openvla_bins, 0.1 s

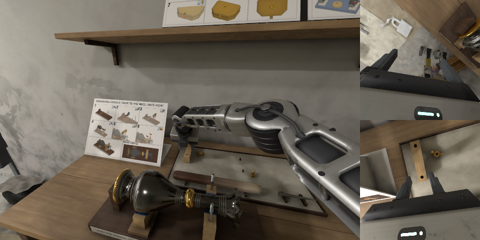R 30 128 665, 10 67 73, 97 9 -21, 44. L -358 71 231, 0 92 39, 98 -8 17, 110. Base. Camera 463, 0 -92 -39

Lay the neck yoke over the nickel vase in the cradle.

129 134 131 128 128 128 103 128 128 128 128 128 128 255 128 128 128
